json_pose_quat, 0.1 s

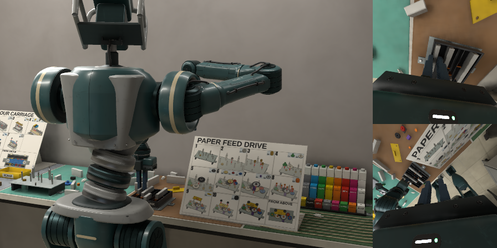R 377 -129 1115, -2 0 -100, -56 -83 1, 19. L 435 94 849, 0 0 -100, 0 -100 0, 11. Base. Camera -1216 -680 1408, 93 33 -17, 34 -94 1
{"right": {"position": [0.377, -0.129, 1.115], "rotation": [0.002, 0.955, -0.295, -0.008], "gripper": 0.019}, "left": {"position": [0.435, 0.094, 0.849], "rotation": [0.002, 1.000, 0.000, 0.002], "gripper": 0.011}, "base": [0.000, 0.000, 0.000]}

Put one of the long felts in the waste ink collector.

{"left": {"gripper": 0.019}}
